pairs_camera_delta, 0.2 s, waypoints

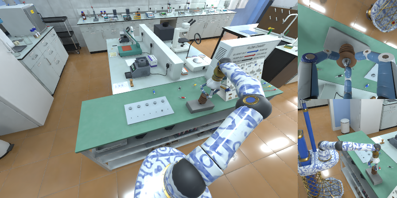R 433 -28 804, 0 68 74, -98 13 -12, 41, tips 0 -29 133, 25 14 133, -23 16 132. Base. Camera 732, 0 -67 -74

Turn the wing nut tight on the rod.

position x=+11 y=-2 z=+2 rotation rx=+0.5 ry=+4.0 rz=+4.4 grip=+1 thumb thumb_x=+0 thumb_y=+0 thumb_z=+0 index index_x=-1 index_y=+0 index_z=-1 middle middle_x=-2 middle_y=-2 middle_z=+0 | base forward=+0 left=+0 turn_left=+0.0
